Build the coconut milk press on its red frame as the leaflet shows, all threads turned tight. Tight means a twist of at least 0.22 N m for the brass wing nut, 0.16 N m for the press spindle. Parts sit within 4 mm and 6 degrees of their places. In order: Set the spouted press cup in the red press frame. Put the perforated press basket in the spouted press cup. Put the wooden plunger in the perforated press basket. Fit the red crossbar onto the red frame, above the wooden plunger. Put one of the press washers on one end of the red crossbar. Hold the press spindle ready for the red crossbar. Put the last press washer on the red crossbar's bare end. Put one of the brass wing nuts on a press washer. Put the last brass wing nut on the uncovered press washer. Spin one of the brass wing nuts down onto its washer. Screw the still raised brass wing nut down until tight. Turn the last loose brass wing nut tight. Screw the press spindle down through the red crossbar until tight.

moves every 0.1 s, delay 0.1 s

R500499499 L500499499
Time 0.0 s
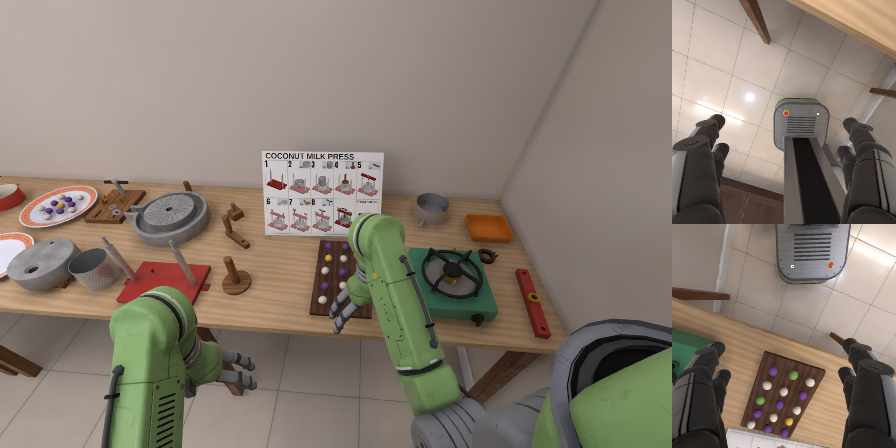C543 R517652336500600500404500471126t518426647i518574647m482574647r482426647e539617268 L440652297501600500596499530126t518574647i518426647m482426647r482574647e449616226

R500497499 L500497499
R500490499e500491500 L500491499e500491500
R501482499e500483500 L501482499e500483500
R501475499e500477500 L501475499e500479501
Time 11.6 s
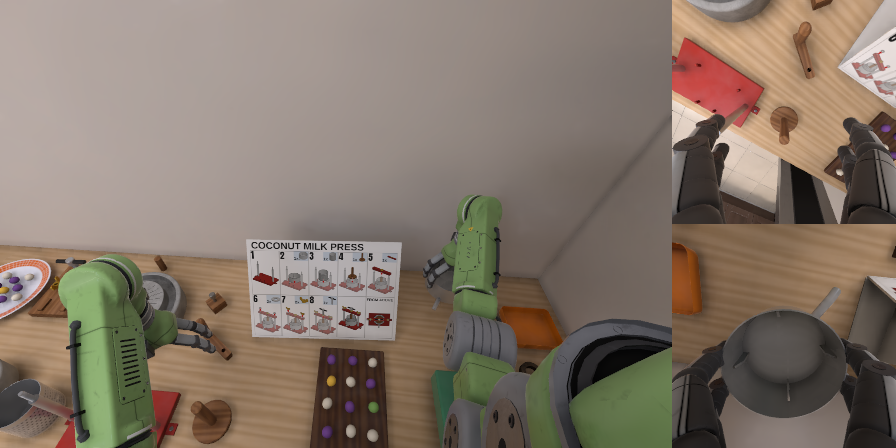C543 R582670377501600501400501490112t519436648i518564647m482564647r482435647e558619303 L412651312501600499587499550126t518574647i518426647m482426647r482574647e441614245

R483435507499496500500 L441480497501482501500
R477436506500496500500 L441481490500482501500
R468441504500496501500 L441484484500482501500
R459448501500495501500 L444486480500484501500
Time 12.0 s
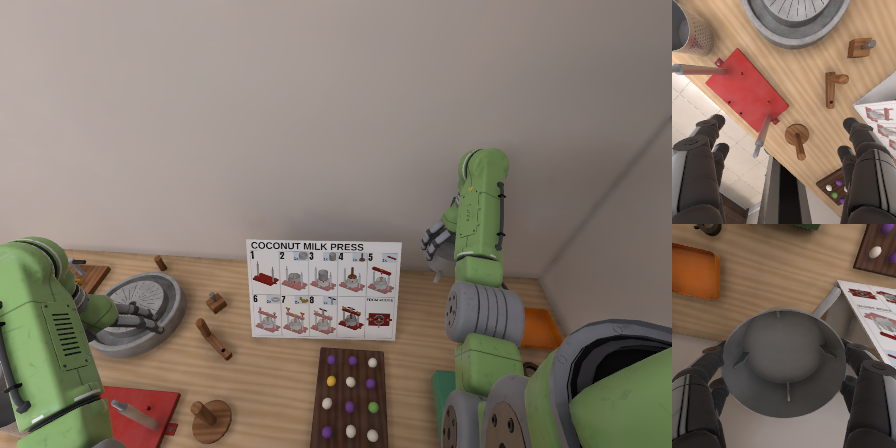C543 R575643380501600501401501485112t519436648i518564647m482564647r482435647e556603308 L387643312501600500570499571126t518574647i518426647m482426647r482574647e429606253

R449459497500495500500 L452490481500488501500
R442469493499495500500 L463493484501492501500
R438481490499495500500 L479496490
R437489487500495500500 L494498496500499501500
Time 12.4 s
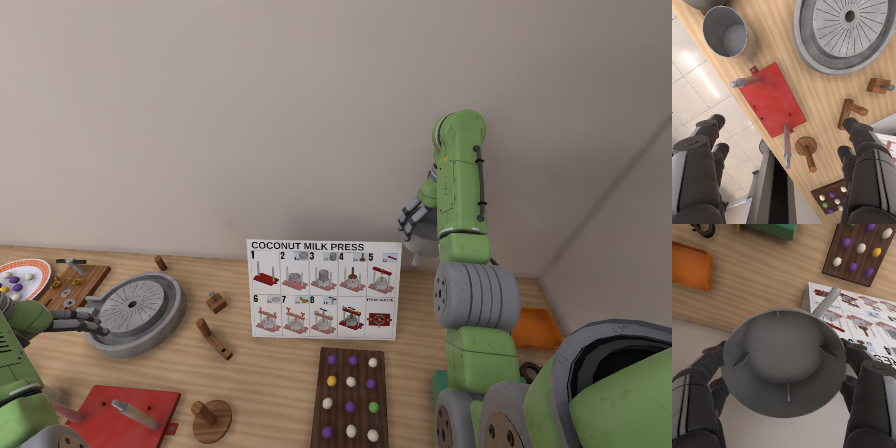C543 R555626380501600500402501478112t519436648i518564647m482564647r482435647e548591308 L367638305501600500556499583126t518574647i518426647m482426647r482574647e419602255

R437495484500496501500
R438499482500496501500e476495488 Le502495500
R438502481500496501500
R439504479500496501500
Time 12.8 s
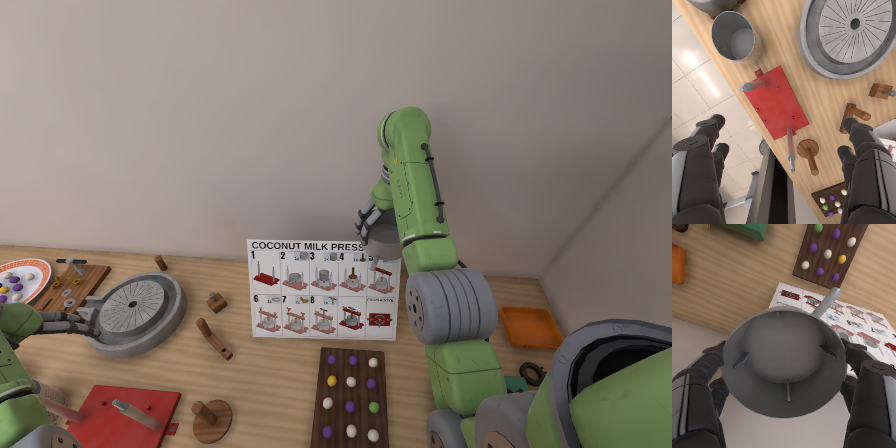C543 R527625374501600501404501472112t519436648i518564647m482564647r482435647e537589302 L365639304501600500555500583126t518574647i518426647m482426647r482574647e419602255

R440507476499496501500
R441505475499496501500
R442506473500496501500
R443506472500497501500
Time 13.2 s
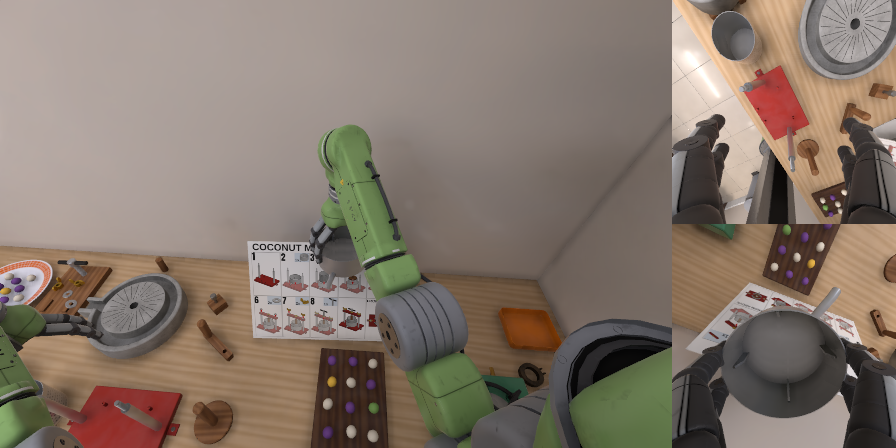C543 R501628365501600500406501466112t519436648i518564647m482564647r482435647e527593297 L365640305500600500555500583126t518574647i518426647m482426647r482574647e419602255

R444505470500497501500
R445505469500497501500
R446506468500497501500
R446506467500497501500
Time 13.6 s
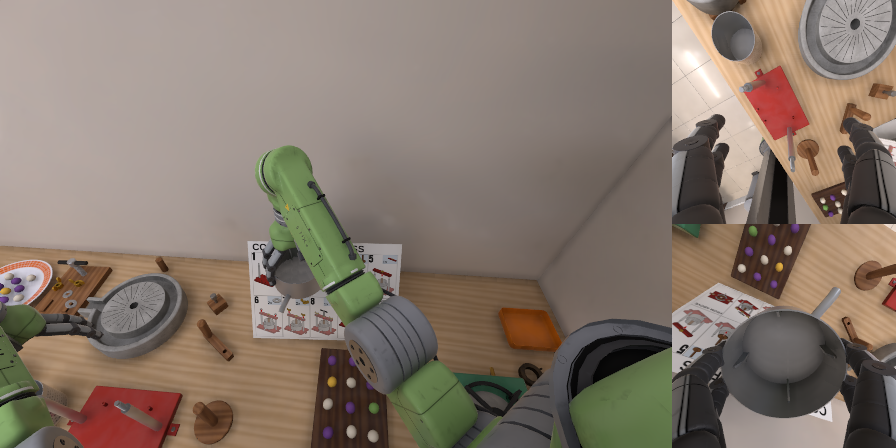C543 R475632352501600501408501462112t519436648i518564647m482564647r482435647e517597293 L366640305500600500555500583126t518574647i518426647m482426647r482574647e419602255

R446506467499497501500
R447505468
R454505471500498501500
R463504475
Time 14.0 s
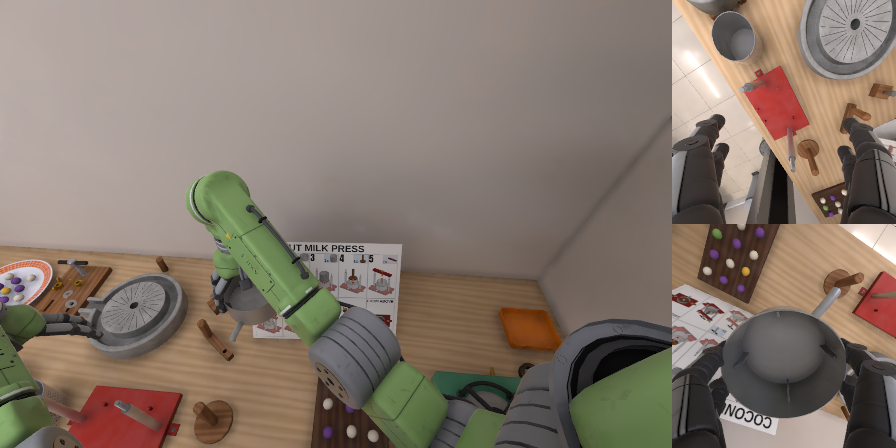C543 R451635339501600500409501458112t519436648i518564647m482564647r482435647e505600290 L366640305500600500555500583126t518574647i518426647m482426647r482574647e419602255

R479501486
hold
R503498500t499516503i501472503m501471503r501528503
hold
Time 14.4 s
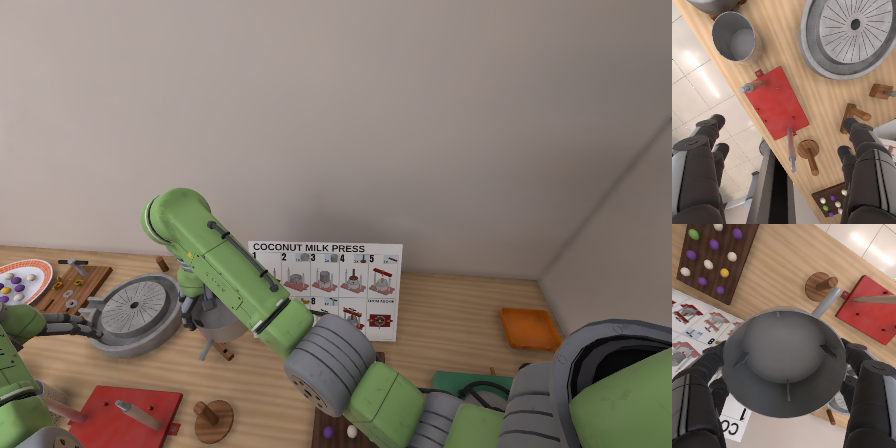C543 R441637332501600500410501457112t519436648i518564647m482564647r482435647e499601289 L366640305500600500555500583126t518574647i518426647m482426647r482574647e420602255

hold
hold
L501498498
R503498500
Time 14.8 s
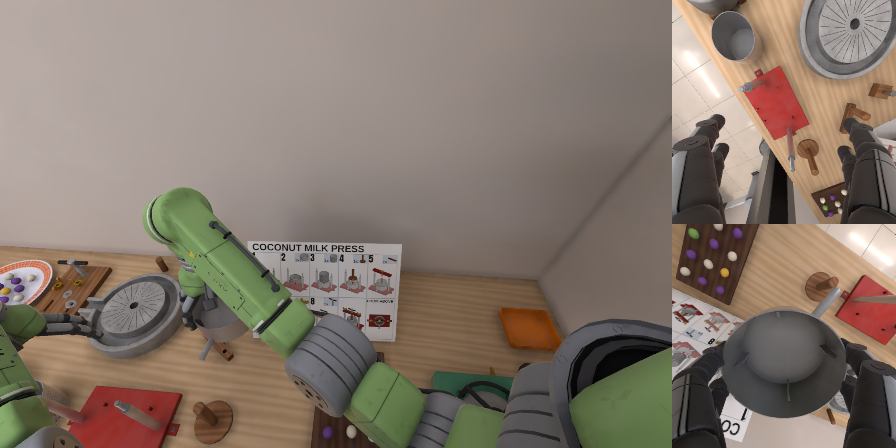C543 R441637332500600500410500457113t519436648i518564647m482564647r482435647e499601289 L366640305500600500555500583126t518574647i518426647m482426647r482574647e419602255

Ri501472503m501471503r501528503
Ri501472503m501471503r501528503
R502498499i501472503m501471503r501528503
Ri501472503m501471503r501528503
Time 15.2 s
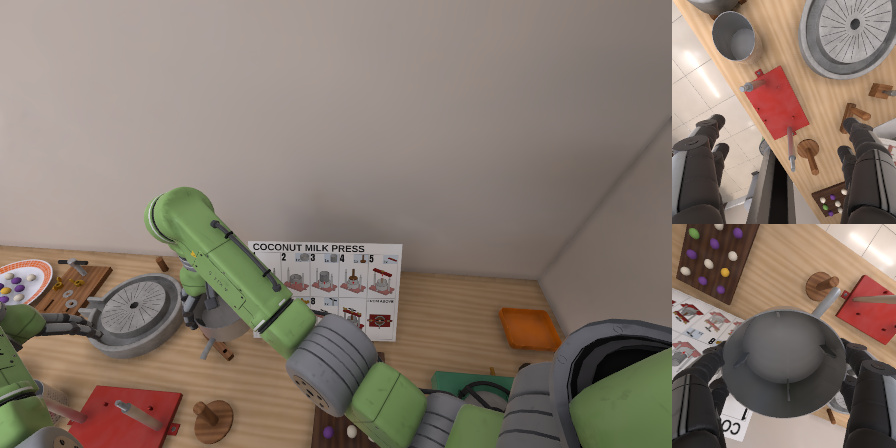C543 R441637332500600500410500457113t519436648i518564647m482564647r482435647e499601289 L366640305500600500555500583126t518574647i518426647m482426647r482574647e420602255

Ri501472503m501471503r501528503 B500502501
Ri501472503m501471503r501528503 B499509504
Ri501472503m501471503r501528503 B498519508
Ri501472503m501471503r501528503 B497529512
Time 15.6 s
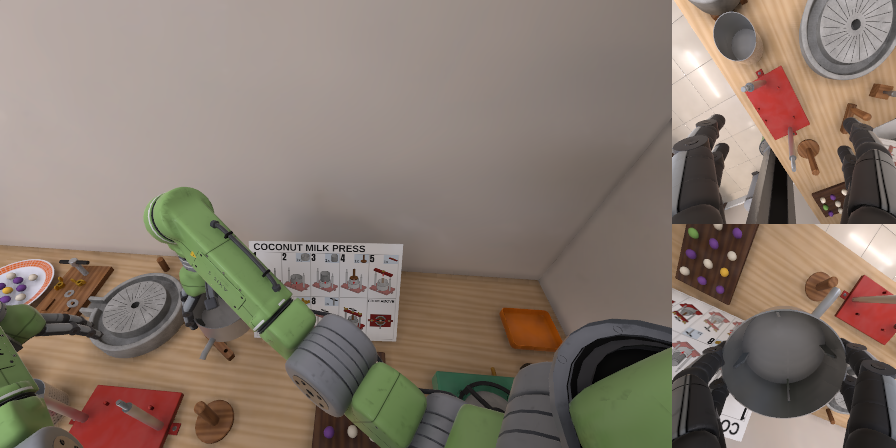C543 R441636332500600500410500457113t519436648i518564648m482564647r482435647e498601288 L365640304500600500555500583126t518574647i518426647m482426647r482574647e418602254

Ri501472503m501471503r501528503 B496537516
Ri501472503m501471503r501528503 B495544519
Ri501472503m501471503r501528503 B495549521
Ri501472503m501471503r501528503 B495552522
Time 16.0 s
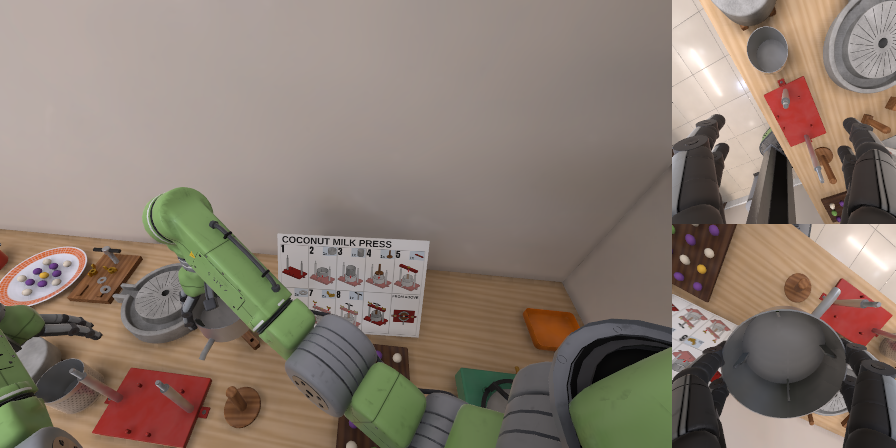C543 R441636332500600500410500457113t519436648i518564648m482564647r482435647e498601288 L365640304500600500555500583126t518574647i518426647m482426647r482574647e418602254

Ri501472503m501471503r501528503 B494553523
Ri501472503m501471503r501528503 B494551522
Ri501472503m501471503r501528503 B495548521
Ri501472503m501471503r501528503 B496543518
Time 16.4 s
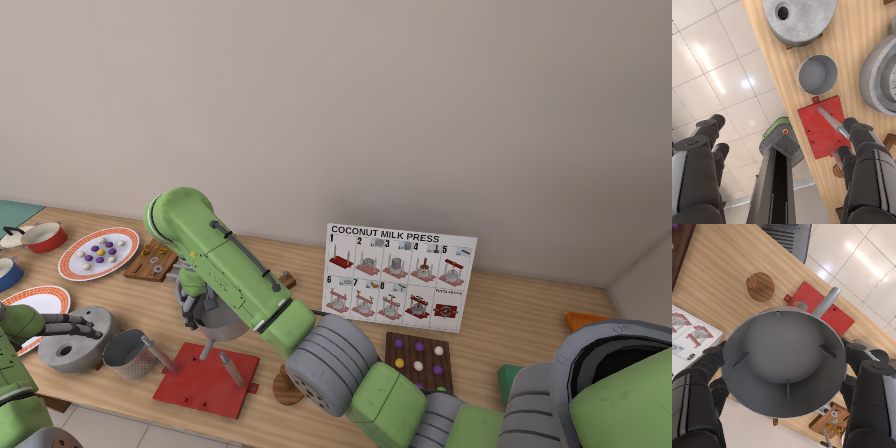C543 R441637332501600500410501457113t519436648i518564648m482564647r482435647e500601289 L366640304501600500555500583126t518574647i518426647m482426647r482574647e420602255

Ri501472503m501471503r501528503 B496537516
Ri501472503m501471503r501528503 B497528512
Ri501472503m501471503r501528503 B498519509
Ri501472503m501471503r501528503 B499509504
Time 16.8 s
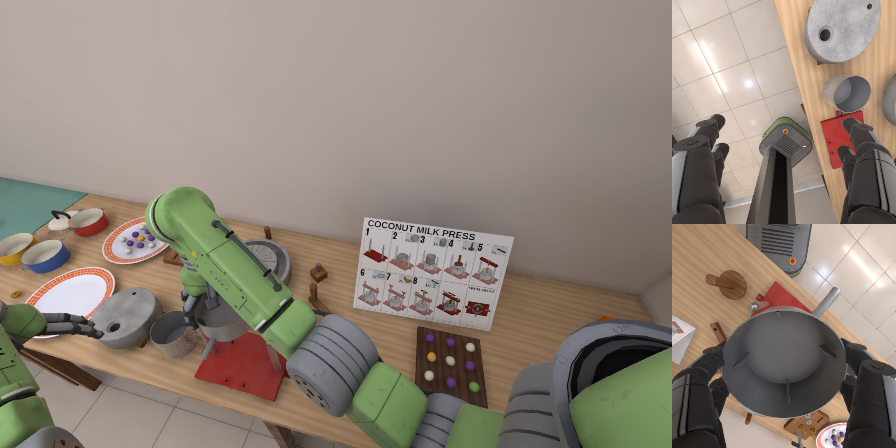C543 R442637333501600500410501457113t519436648i518564648m482564647r482435647e501601290 L367640305501600500555499583126t518574647i518426647m482426647r482574647e422602256

Ri501472503m501471503r501528503
Ri501472503m501471503r501528503
Ri501472503m501471503r501528503
Ri501472503m501471503r501528503
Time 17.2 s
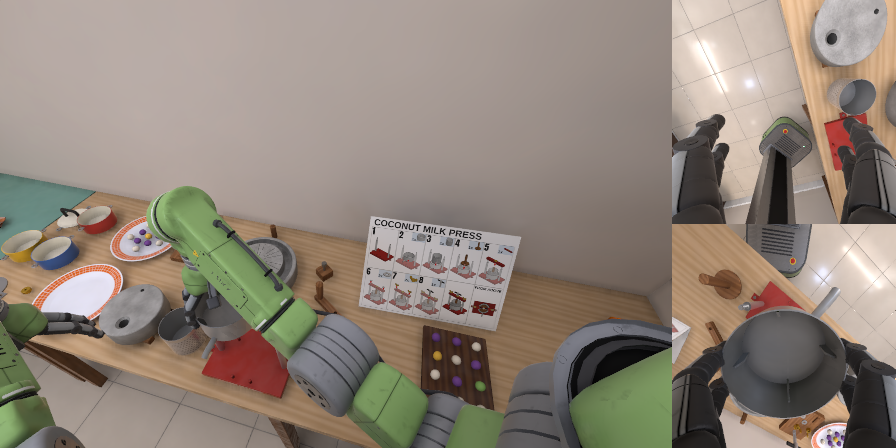C543 R442636333500600500410500457113t519436648i518564648m482564648r482435647e500602289 L367640305500600500555500583126t518574647i518426647m482426647r482574647e420602255

Ri501472503m501471503r501528503
Ri501472503m501471503r501528503 L498500497
Ri501472503m501471503r501528503
Ri502472503m502471503r501528503
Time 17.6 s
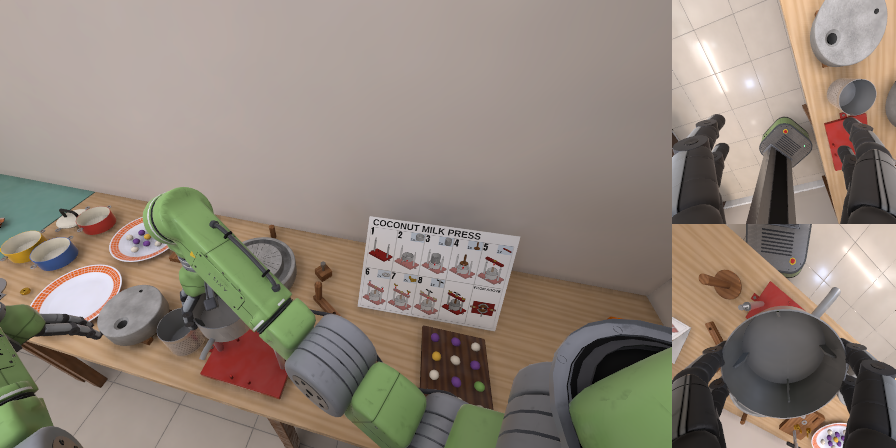C543 R441637332501600500410501457113t519436648i518564648m482564648r482435647e499601289 L366640304501600500555500583126t518574647i518426647m482426647r482574647e420602255

Ri502472503m502471503r502528503
Ri502472503m502471503r502528503
R503507500i502472503m502471503r502528503
R503520502499499501500i502472503m502471503r502528503e504513501
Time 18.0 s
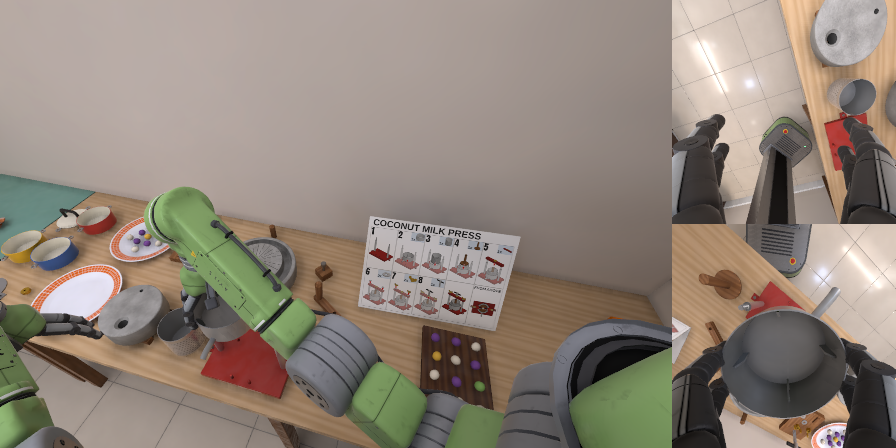C543 R441636332500600500410500457113t519436648i518564648m482564648r482435647e499601289 L366640305500600500555500583126t518574647i518426647m482426647r482574647e420602255

R503519502i502472503m502471503r502528503e505511501
R502507500500500501500i502472502m502471502r502528502
R502499499i502472502m502471502r502528502
Ri502472503m502471503r502528503
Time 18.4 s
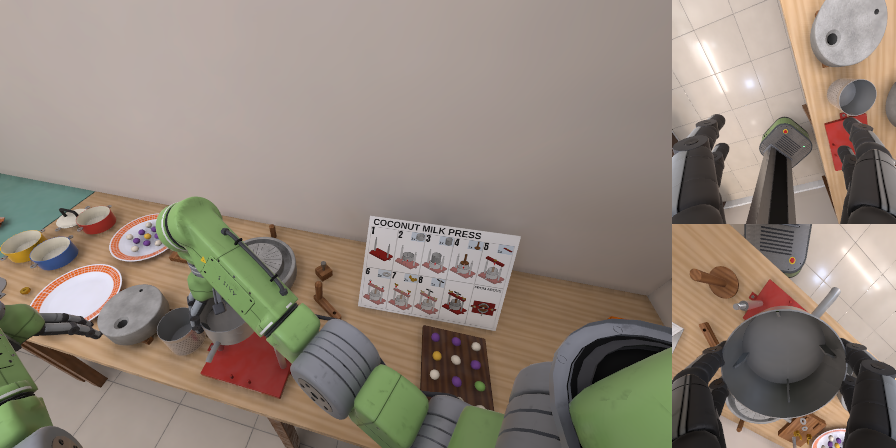C543 R442643333499600499410499457113t519436648i518564648m482564648r482435647e501605289 L366639304500600500555500583126t518574647i518426647m482426647r482574647e420602255

Ri502472503m502471503r502528503
Ri502472503m502471503r502528503
Ri502472503m502471503r502528503
R501499499i502472503m502471503r502528503
Ri502472503m502471503r502528503
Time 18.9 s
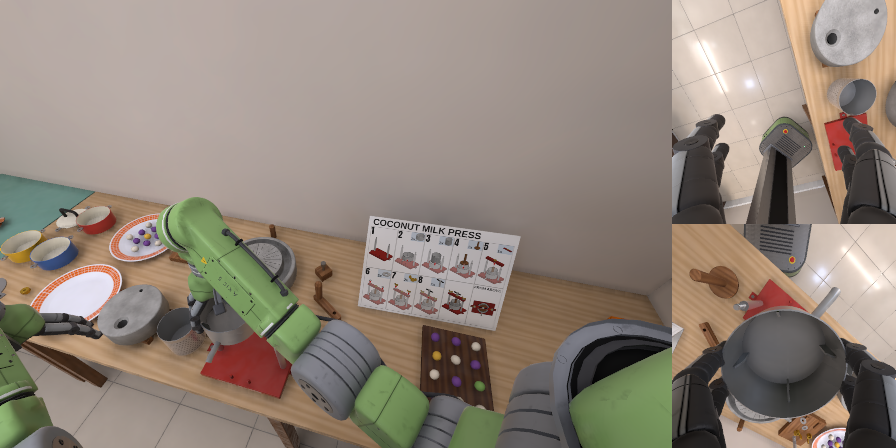C543 R442643333499600499410499457113t519436648i518564648m482564648r482435647e501605289 L366639305500600500555500583126t518574647i518426647m482426647r482574647e420602255

Ri502472503m502471503r502528503
Ri502472503m502471503r502528503
Ri502472503m502471503r502528503
R502502498i502472503m502471503r502528503
R501515498i502472503m502471503r502528503e502506500
R500529499i502472503m502471503r502528503
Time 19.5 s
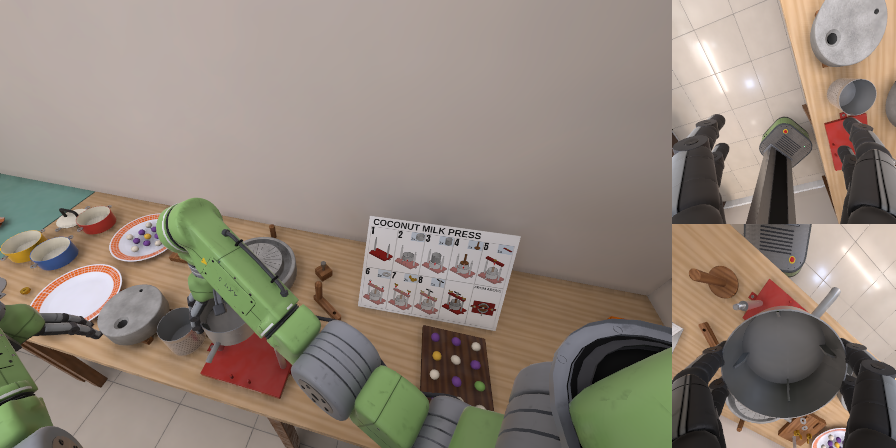C543 R442643333499600499410499457113t519436648i518564648m482564648r482435647e501606289 L366639304500600500555500583126t518574647i518426647m482426647r482574647e420602255

R500540499i502472503m502471503r502528503
R501546499i502472502m502471502r502528502
R501549499i502472502m502471502r502528502
R501548499i502472503m502471503r502528503
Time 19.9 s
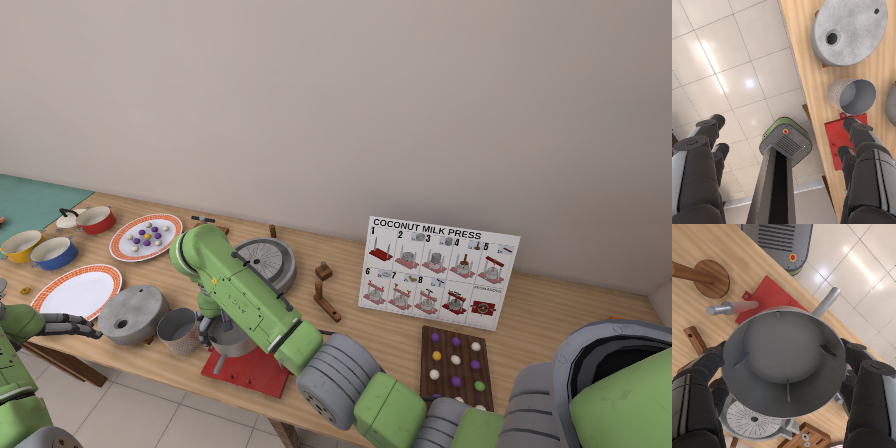C543 R442660333500600499410499456113t519436648i518564648m482564647r482435647e502616288 L366640305500600500555500583126t518574647i518426647m482426647r482574647e420602255

R502549499t499516503i502472503m502471503r502528503
R502548499i502472503m502471503r502528503
R502542499i502472503m502471503r502528503
R501533499i502472503m502471503r502528503
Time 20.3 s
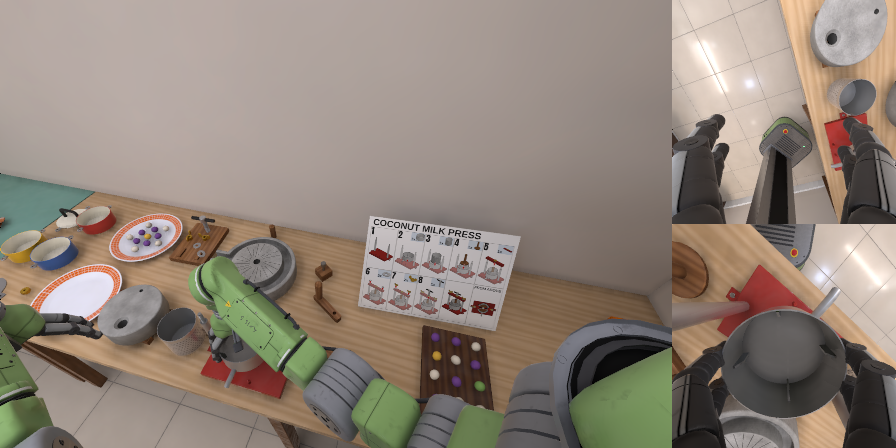C543 R442682333500600499410499457113t518436648i518564648m482564648r482435647e503625287 L366640304500600500555500583126t518574647i518426647m482426647r482574647e420602255

R501522500i502472502m502471502r502528502
R501513500i502472502m502471502r502528502
R502509499i502472503m502471503r502528503
R502507499i502472503m502471503r502528503
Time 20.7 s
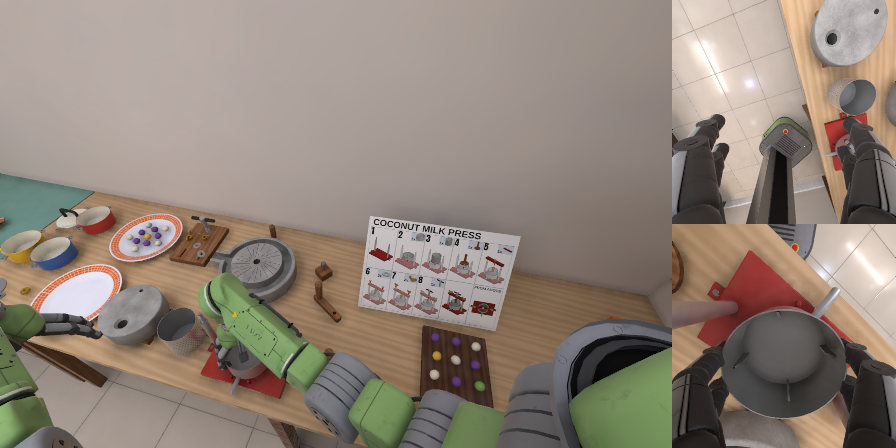C543 R441694333499600499410499457113t518436648i518564648m482564647r482435647e504628286 L366640304500600500555500583126t518574647i518426647m482426647r482574647e420602255

Ri502472503m502471503r502528503
Ri502472503m502471503r502528503
Ri502472503m502471503r502528503
Ri502472502m502471502r502528502
R501500499t499510502i501482503m501481503r501519503
Rt500502501i500496501m500496501r500504501
Rt500499500i500501500m500501500r500499500
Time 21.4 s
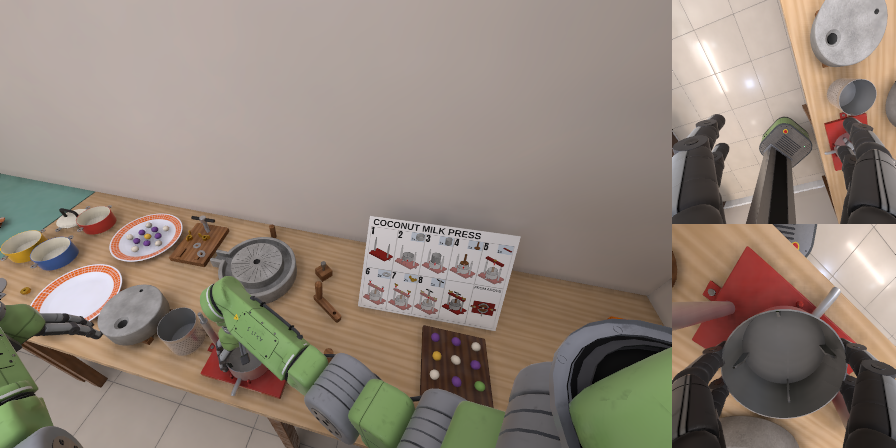C543 R441696333499600500410499457113t518435648i518564648m482564647r482435647e504628286 L366640305500600500555500583126t518574647i518426647m482426647r482574647e420602255

Rt500499500i500501500m500501500r500499500
Rt500499500i500501500m500501500r500498500
Rt500498501i500502501m500502501r500498501
Rt500495500i500505500m500505500r500495500
Rt500494499i500506500m500506500
hold
Rt500499500i500501500m500501500r500499500
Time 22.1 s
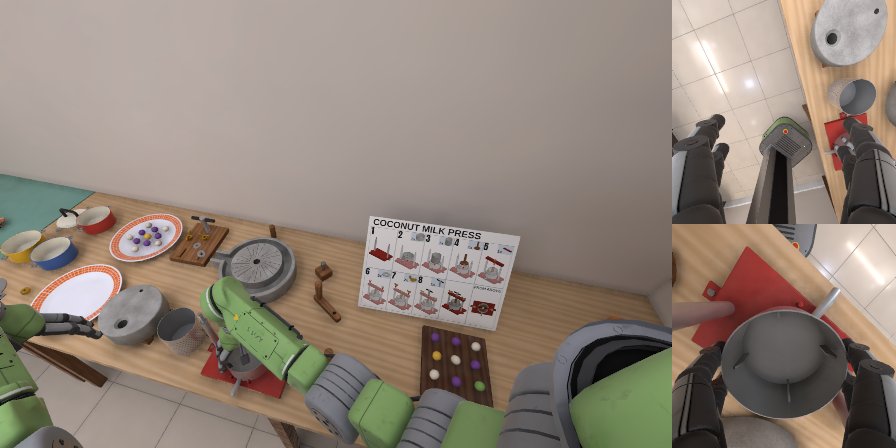C543 R441696333499600499410499457126t518428647i518572647m482572647r482429647e503628286 L366640305500600500555500583126t518574647i518426647m482426647r482574647e420602255

hold
Rt500501500
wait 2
R502493499 L508509511500499500500t500496500i500504500m500504500r500496500e501505506
R502486499i500500499 L516521524500498500500t500495500i500505500m500505500r500495500e504509511
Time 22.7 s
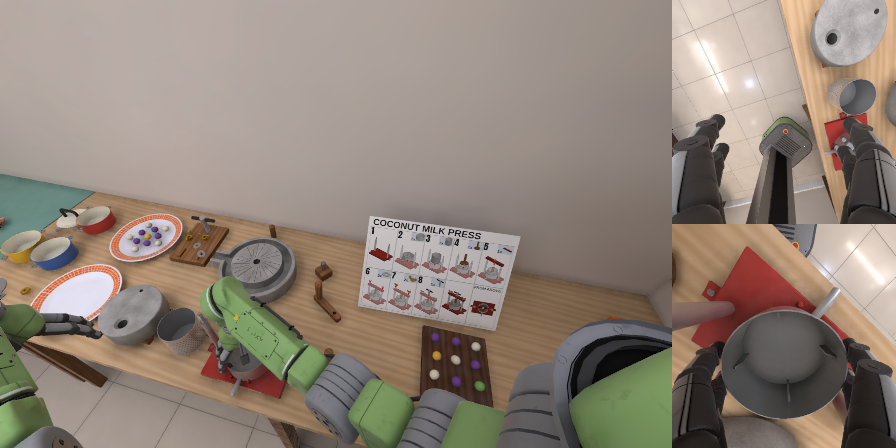C543 R441696333499600499410499457126t518428647i518572647m482573647r482428647e504628286 L366640305500600500555500584126t518574647i518426647m482426647r482574647e420602255

R501476500 L523531536500496500500t500495500i500505500m500505500r500495500e506515516
R501467500 L527536544501494501500t500496500i500504500m500504500r500496500
R501458500 L529539547501494501500t500497500i500504500m500504500r500496500
R501453499 L530539547501494501500t500497500
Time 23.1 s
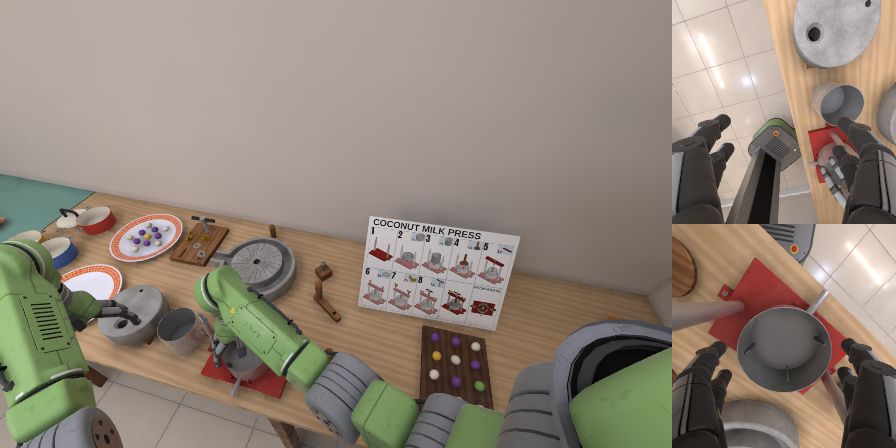C543 R442684333499600500410499457126t518428647i518572647m482573647r482428647e504627286 L375655322501600499549501587118t518567647i518433647m482433647r482567647e422608262

R501452499 L529539547501493501500t500495501i500509502m500509502r500491502
R501457499 L528538545502494501500t500501500i500501500m500501500r500499500
R501476499 L525532539502495500500t500497501i500507501m500507501r500493501
R501495498500500499500 L520524530502497500500t500501499i500497499m500497499r500503499
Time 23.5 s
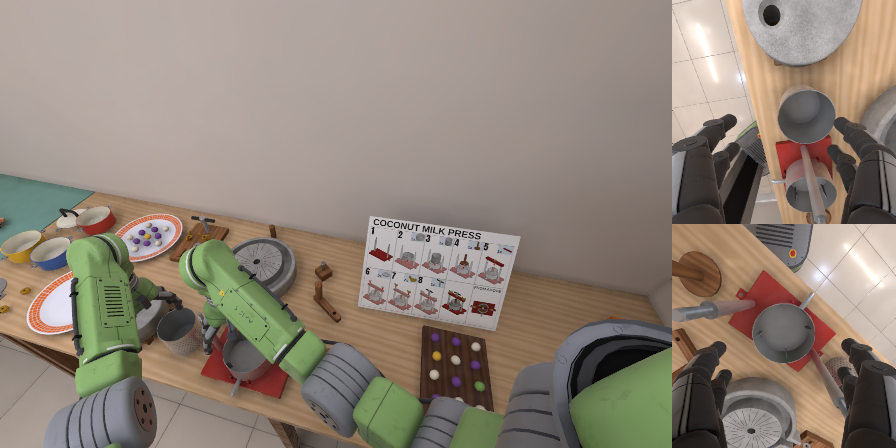C543 R441666333498600500410499457126t518428647i518572646m482573647r482428647e503620287 L387672341500600498541501591110t518565647i518438648m482438648r482562648e424616273

L512513517
R502501499 Li500495499m500495499r500505499
L502499499
hold
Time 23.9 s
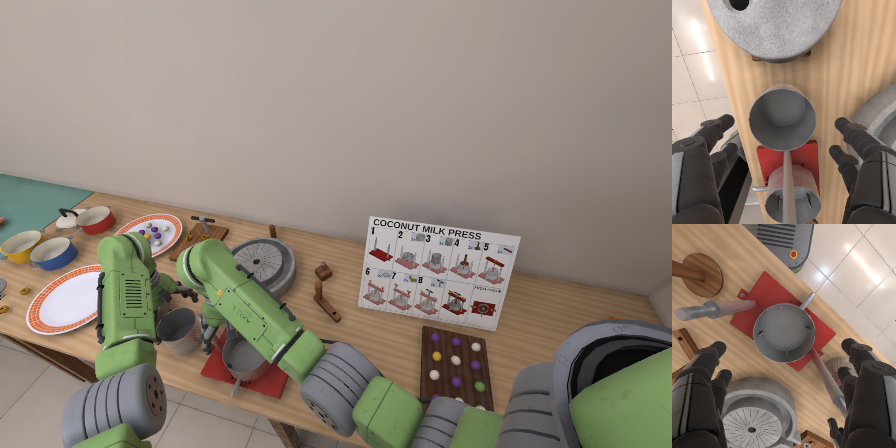C543 R441666333500600500410500457126t518428647i518572646m482573647r482428647e502620287 L391677348500600499539500592113t518565646i518436647m482436647r482564647e425617278

R501499499 L501501499
L500510499
L500520499500499501500
L500524499
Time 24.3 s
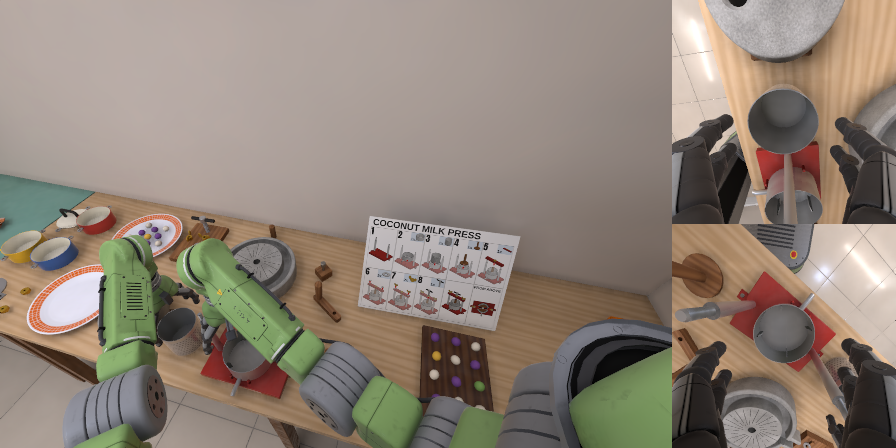C543 R441666333500600500410500457126t518428647i518572646m482573647r482428647e502620287 L390680348500600500539500592113t518565646i518435647m482435647r482565647e425618278

L501524499501500500500
L501521499
L501516498
L501508499
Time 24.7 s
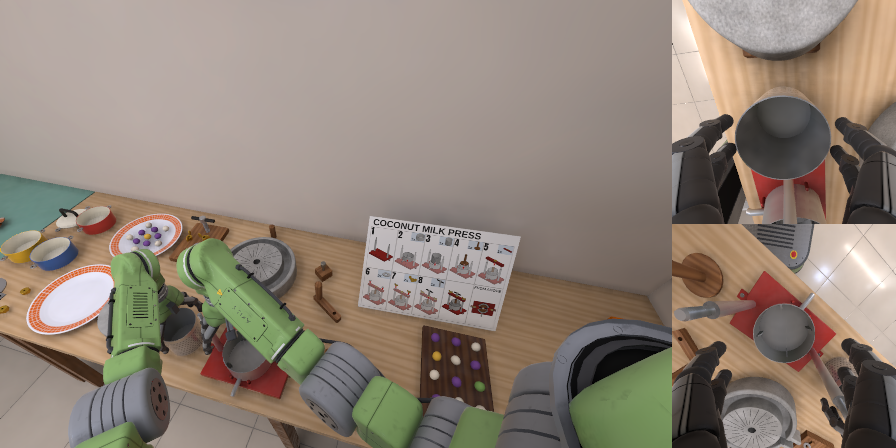C543 R441666333500600500410500457126t518428647i518572646m482573647r482428647e502620287 L390691348500600500539500592113t518565646i518435647m482435647r482565647e425621278

hold
hold
Lt500494500i500502500m500502500r500498500
Lt500489500i500508500m500508500r500492500
Lt500487500i500511500m500511500r500489500
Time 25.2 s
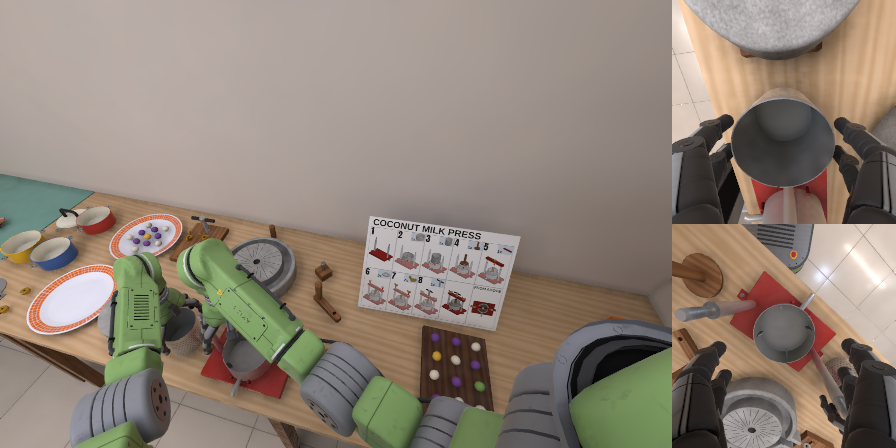C543 R441666333500600500410500457126t518428647i518572646m482573647r482428647e502620287 L390692348500600500539500592109t518562646i518436647m482436647r482564647e425621278

Li500511500m500511500r500489500
Li500511500m500511500r500489500
Lt500507500i500501500m500501500r500499500
Lt500499502i500511501m500510501r500491501
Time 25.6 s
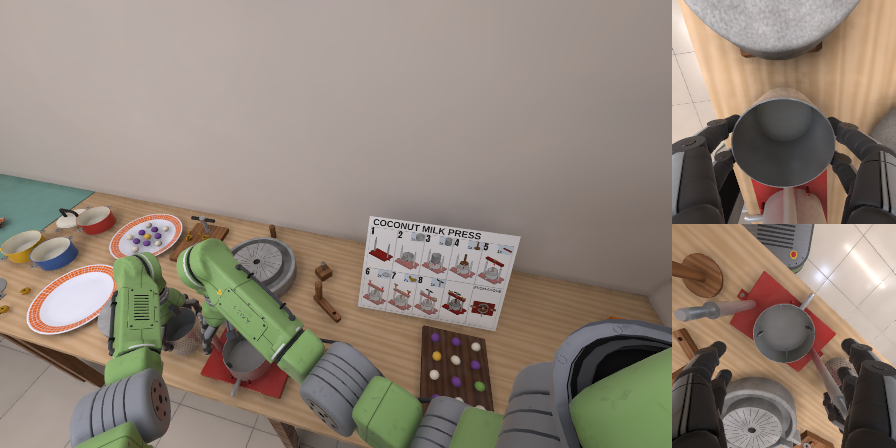C543 R441666333500600500410500457126t518428647i518572646m482573647r482428647e502620287 L390692348500600500539500592090t518553646i518446647m482447647r482552647e425621278

Lt500491501i500521500m500521500r500480500
Lt500484501i500527499m500526499r500474499
Lr500473499
hold
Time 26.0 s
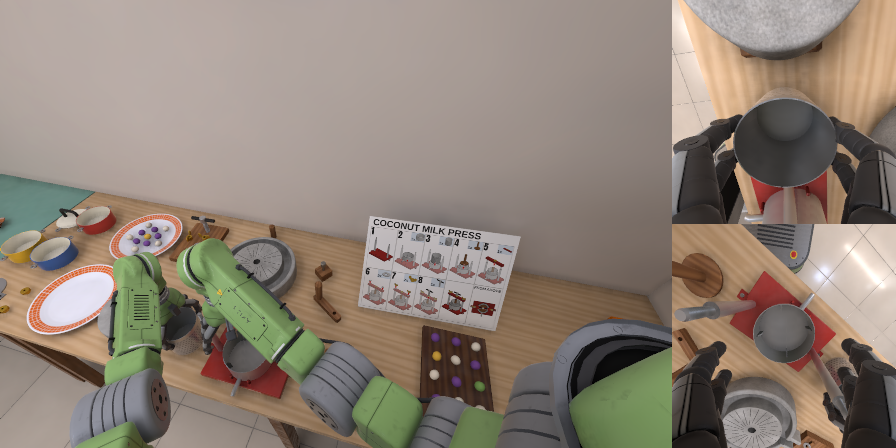C543 R441666333500600500410500457126t518428647i518572646m482573647r482428647e502620287 L390692348500600500539500592088t519553648i518450647m482450647r482552647e425621278

hold
hold
R508485503500501500500 L502489498
R514469508500503500500 L501477497500498500500
R516455515500505500500 L496461491500492501500
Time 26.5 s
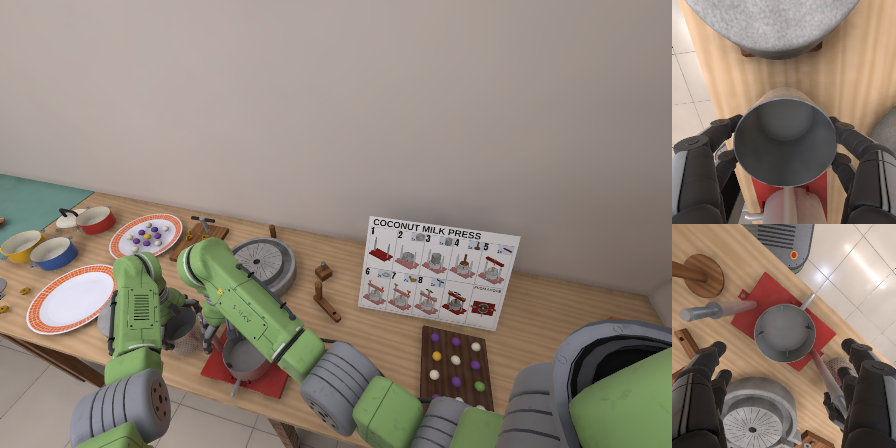C543 R443664333500600500410500457126t518428647i518572646m482573647r482428647e503619287 L391691347500600500539500592088t519553648i518450647m482450647r482552647e425621278

R515448521500506499500 L491451480500485500500
R512452520500506499500 L483450469500479500500
R509462515500504500500 L476455462500475500500
R505479508 L470458460499472500500
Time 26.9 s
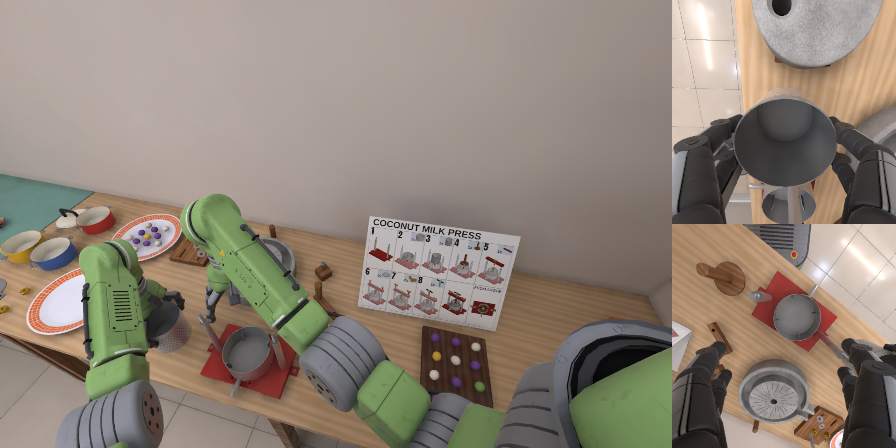C543 R448644341500600500406500465126t518428647i518572646m482573647r482428647e502606292 L386673340499600501520499598088t519553648i518450647m482450647r482552647e424619272

R502493502 L466458462499471500500
L464459465499471500500
L463459467499471500500
L462458467499471500500
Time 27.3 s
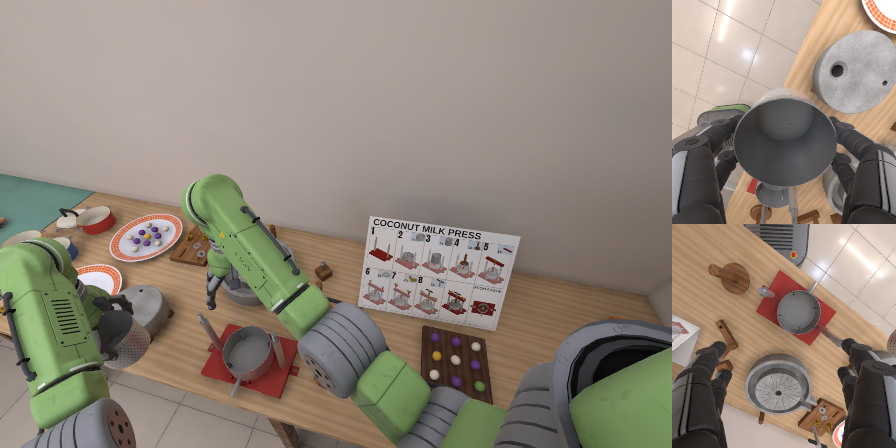C543 R449639344500600500406500466126t518428647i518572646m482573647r482428647e503602294 L372655324499600501478499597088t519553648i518450647m482450647r482552647e419614265

L462458466500472500500
L463459466500475500500
Re501485499 L464460466499479500500e483452489
L470465470499484501500e485455490
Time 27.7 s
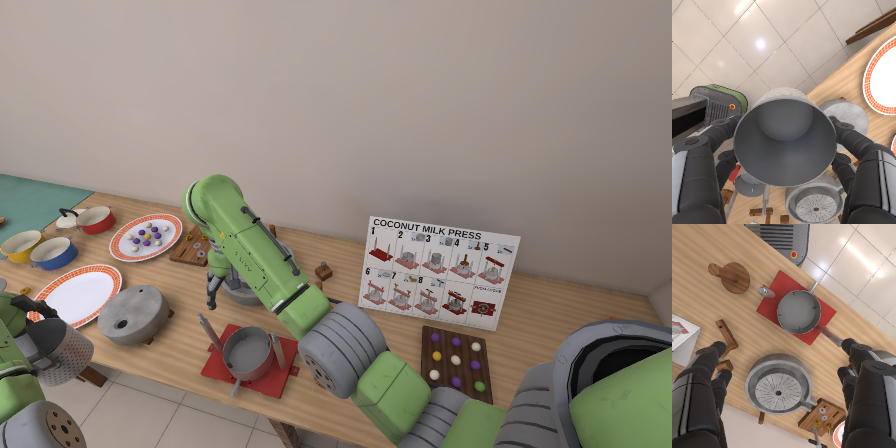C543 R449639344500600500406500466126t518428647i518572646m482573647r482428647e503602294 L355638310500600501440499580088t519553648i518450647m482450647r482552647e410602261

L478472477500489501500
L488484487
L497494495499498500500
hold
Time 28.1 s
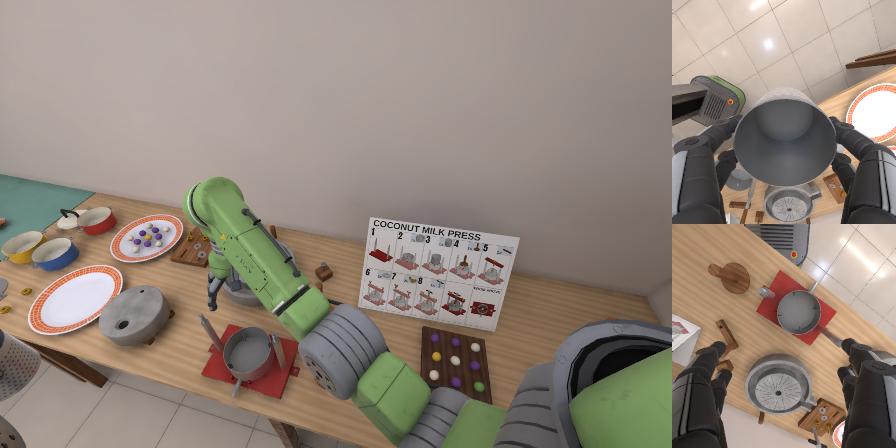C543 R449640344500600500406500466126t518428647i518572646m482573647r482428647e503603294 L345628300500600501428499569088t519553648i518450647m482450647r482552647e406590258

L503499500500500501500
hold
hold
hold
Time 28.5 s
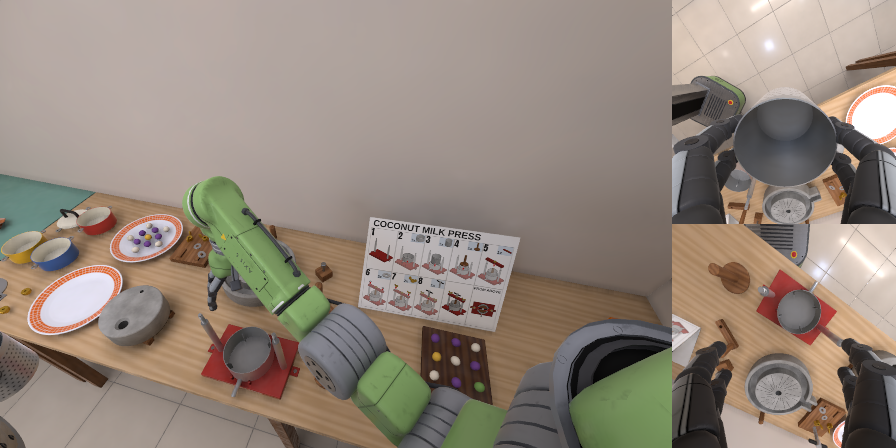C543 R449640344500600500406500466126t518428647i518572646m482573647r482428647e503603294 L345628300499600500427500568088t519553648i518450647m482450647r482552647e406590258

hold
B498498497
B493492486
B485483471
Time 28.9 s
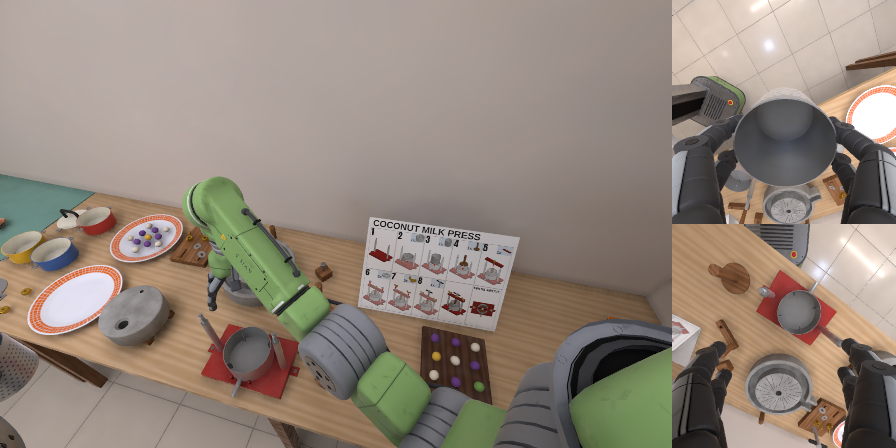C543 R449640344500600500406500466126t518428647i518572646m482573647r482428647e503603294 L345628300499600500427499568088t519553648i518450647m482450647r482552647e406590258

B477474456
B470467445
B465462436
B463459431
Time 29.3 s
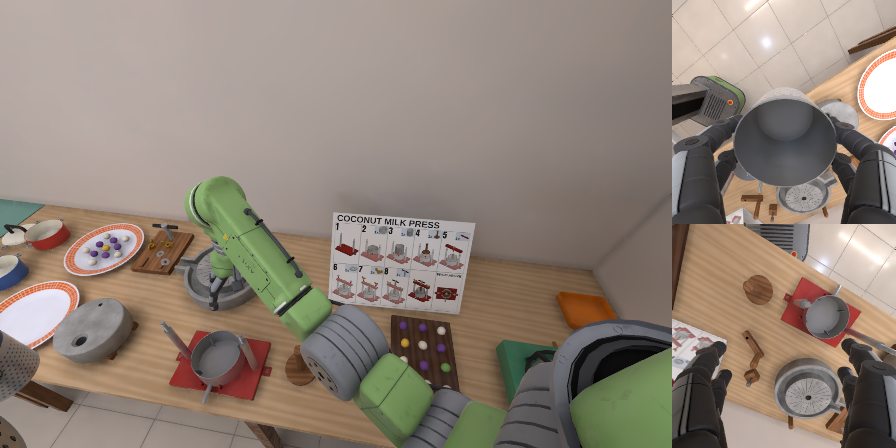C543 R451640343500600500406500466126t518428647i518572646m482573647r482428647e507603293 L347629300499600500427500568088t519553648i518450647m482450647r482552647e410590257

B462459429
B463461432
B466464437
B470469445
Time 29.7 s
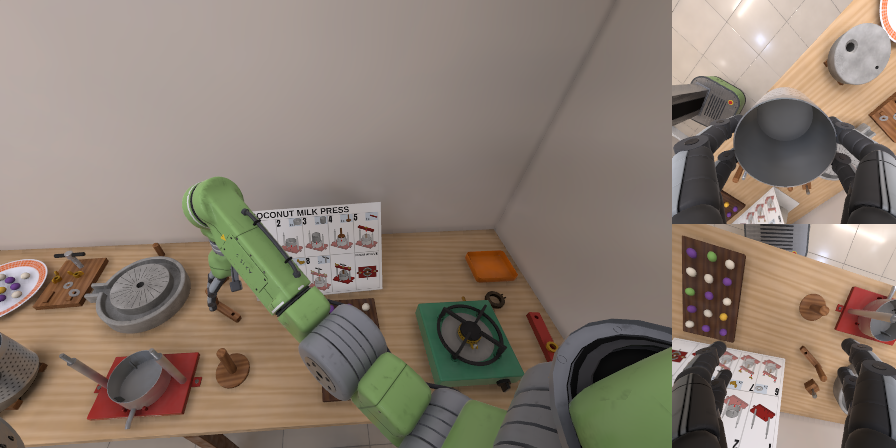C543 R448640343499600500406499466126t518428647i518572646m482573647r482428647e501603293 L344628299499600500427499568088t519553648i518450647m482450647r482552647e404590257

B477475456
B485482470
B493491485
hold
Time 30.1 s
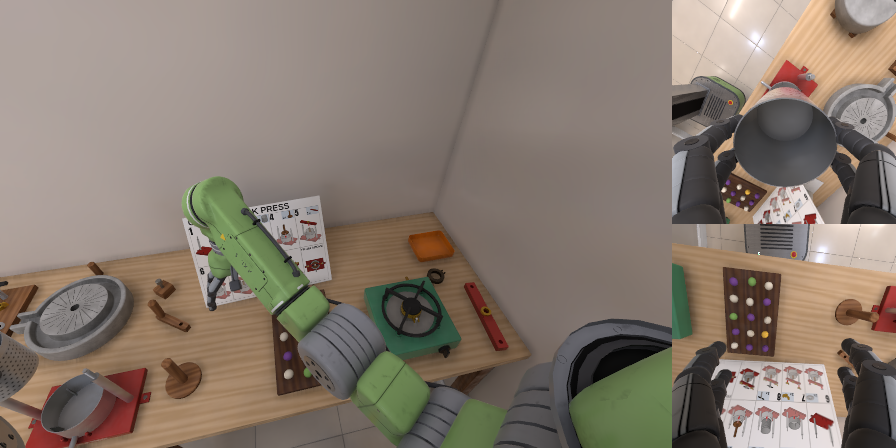C543 R448640344499600500406499466126t518428647i518572646m482573647r482428647e500603295 L343627300499600500427499568088t519553648i518450647m482450647r482552647e403590259

hold
hold
hold
hold
